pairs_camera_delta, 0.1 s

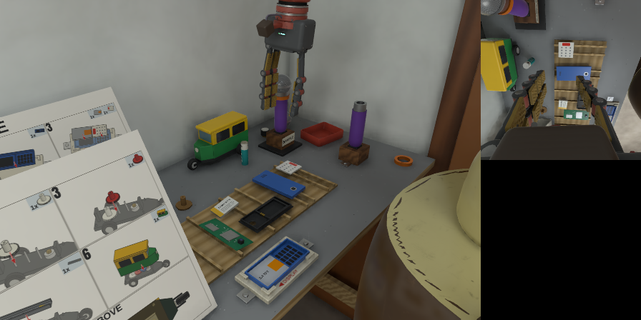R 91 -126 826, -5 88 47, 76 34 -55, 55. Camera 492, -3 -87 -49

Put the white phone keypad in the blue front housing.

position x=+16 y=-8 z=+5 rotation rx=+0.9 ry=+3.7 rz=-1.5
